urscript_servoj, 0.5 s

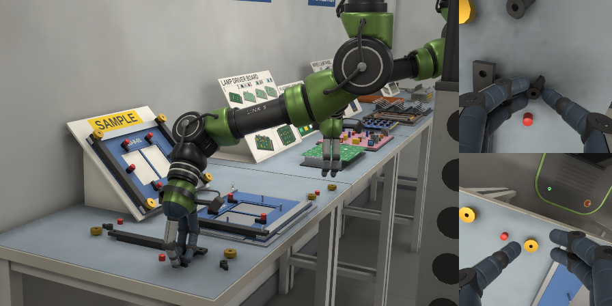R joints -34 -34 109 -39 -85 -74, 231 -201 83, 0 0 -100, -42 91 0, 31, tips 0 -25 145, 12 24 147, -12 24 146. L joints 12 -10 81 -42 -71 -81, 347 347 11, 0 0 -100, -11 99 0, 14, tips 0 16 145, 12 -15 146, -12 -15 147. Torso joints 825. Base. Camera -228 1308 468, 43 -88 -22, -89 -45 3
servoj([-0.5994, -0.5853, 1.9061, -0.6859, -1.4807, -1.2869]) # right
rq_move(191) # right
set_thumb([0.000, -0.025, 0.145]) # right
set_index([0.012, 0.024, 0.147]) # right
set_middle([-0.012, 0.024, 0.146]) # right
servoj([0.2033, -0.1810, 1.4062, -0.7408, -1.2446, -1.4113]) # left
rq_move(226) # left
set_thumb([0.000, 0.016, 0.145]) # left
set_index([0.012, -0.015, 0.146]) # left
set_middle([-0.012, -0.015, 0.147]) # left
set_torso([0.825])
set_base([0.000, 0.000, 0.0000])

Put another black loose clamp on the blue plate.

rq_move(190) # right
set_thumb([0.000, -0.025, 0.146]) # right
set_middle([-0.012, 0.024, 0.147]) # right
rq_move(255) # left
set_thumb([0.000, 0.012, 0.146]) # left
set_index([0.012, -0.011, 0.147]) # left
set_middle([-0.012, -0.006, 0.147]) # left
set_base([0.000, 0.000, 0.0002])
